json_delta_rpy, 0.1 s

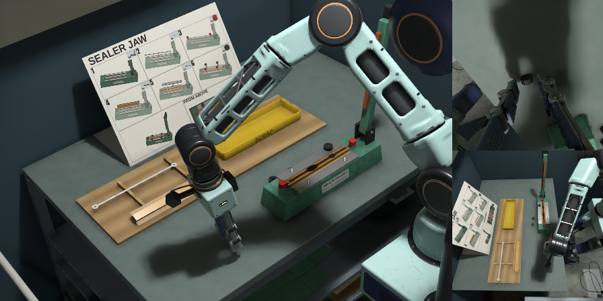R 401 249 46, -3 -19 -98, 99 -16 0, 32. Base. Camera -523 875 1151, 65 -45 -61, -61 -79 -8

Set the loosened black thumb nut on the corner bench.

{"arm": {"position": {"x": 0.2, "y": 1.9, "z": -0.2}, "rotation": {"roll": -3.9, "pitch": 0.6, "yaw": -0.1}}}
